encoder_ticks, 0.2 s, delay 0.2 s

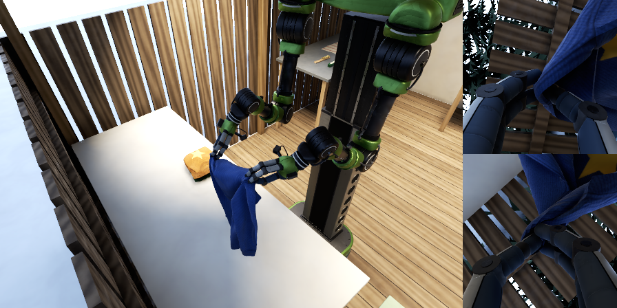R joints -16 5 127 -24 -99 -47, 597 -104 429, 81 32 -49, 6 78 62, 0, tips 0 -5 145, 12 3 148, -12 6 147. L joints 0 4 130 20 -92 -8, 617 132 500, 93 -36 -9, -13 -11 -99, 0, tips 0 6 146, 12 -6 148, -12 -5 147. Torso joints 827. Base. Camera 1004 590 1134, -43 -62 -66, -79 61 -5
1862,2110,3492,1769,921,1518,0,0,-5,145,12,3,148,-12,6,147,2044,2094,3530,2272,998,1957,0,0,6,146,12,-6,148,-12,-5,147,827,0,0,2048

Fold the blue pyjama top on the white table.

1876,2105,3479,1874,885,1713,0,0,19,131,12,-18,136,-12,-15,136,2017,2109,3541,2234,1003,1992,0,0,-19,131,12,17,136,-12,16,136,827,0,0,2048
